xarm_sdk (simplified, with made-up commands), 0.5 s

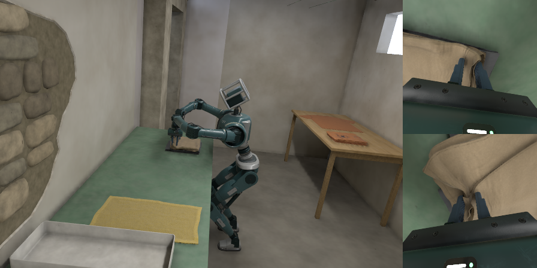R 466 -83 65, 0 5 -100, -100 4 0, 24. L 476 62 63, 0 -5 -100, 100 -3 0, 24. Base. Camera 295 2202 866, -1 -95 -31, -99 -2 10
right.set_servo_cartesian([466.5, -83.0, 64.9, -179.9, 3.1, -92.3])
right.set_gripper_position(184)
left.set_servo_cartesian([475.8, 61.6, 62.9, -179.9, 2.9, 88.2])
left.set_gripper_position(185)
base.move(0.0, 0.0, 0.0)

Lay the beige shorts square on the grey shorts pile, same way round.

right.set_servo_cartesian([466.0, -83.3, 69.8, -179.9, 3.1, -92.3])
left.set_servo_cartesian([474.8, 61.5, 69.6, -179.9, 2.8, 88.2])
base.move(-0.3, -0.2, 0.0)
